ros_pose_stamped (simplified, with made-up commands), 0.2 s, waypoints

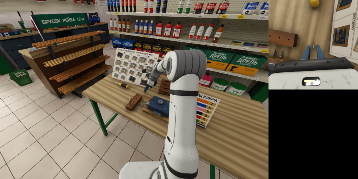R 644 35 39, 12 35 -93, 95 -31 0, 21. Base. Camera 9 147 563, 77 -2 -64, -3 -100 0
pose: {position: {x: 0.6439, y: 0.0348, z: 0.0388}, orientation: {x: -0.794, y: -0.579, z: -0.152, w: 0.109}}
gripper: {position: 0.0208}
base: {forward: 0.0000, left: 0.0000, turn_left: 0.000}

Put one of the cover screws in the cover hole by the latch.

pose: {position: {x: 0.6439, y: 0.0341, z: 0.0295}, orientation: {x: -0.768, y: -0.559, z: -0.254, w: 0.183}}
base: {forward: -0.0002, left: -0.0001, turn_left: 0.001}
